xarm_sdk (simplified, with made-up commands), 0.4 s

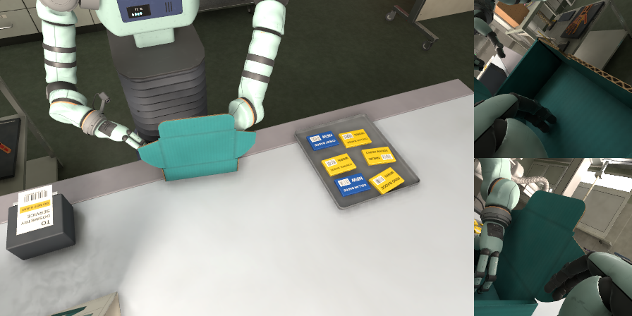R 516 -131 883, 25 52 -82, 75 43 50, 32, tips 12 17 104, 17 61 106, 3 62 105. L 538 46 794, 7 -1 -100, 14 99 0, 65, tips 13 -1 104, 18 -79 105, 3 -78 105. Base. Camera 1071 -91 1541, -55 23 -81, 34 94 3
right.set_servo_cartesian([516.3, -131.1, 883.3, 148.4, -16.6, 129.4])
right.set_gripper_position(335)
right.move_thumb(12.2, 17.3, 104.4)
right.move_index(17.3, 61.1, 105.6)
right.move_middle(2.9, 62.1, 105.5)
left.set_servo_cartesian([538.4, 45.6, 794.3, -179.8, 3.8, 172.1])
left.set_gripper_position(688)
left.move_thumb(12.7, -0.5, 104.4)
left.move_index(18.1, -78.9, 104.9)
left.move_middle(3.1, -77.9, 105.0)
base.move(0.0, 0.0, 0.0)

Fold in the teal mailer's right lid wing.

right.set_servo_cartesian([516.9, -150.3, 886.2, 149.6, -41.7, 117.4])
right.move_thumb(12.3, 17.5, 104.4)
right.move_index(17.3, 61.3, 105.7)
right.move_middle(3.0, 62.2, 105.4)
left.set_servo_cartesian([538.7, 46.9, 788.8, -179.6, 3.8, 172.0])
left.set_gripper_position(707)
left.move_thumb(13.2, 0.9, 104.4)
left.move_index(17.2, -78.9, 105.9)
left.move_middle(4.1, -78.9, 105.9)
base.move(-0.1, 0.1, 0.0)
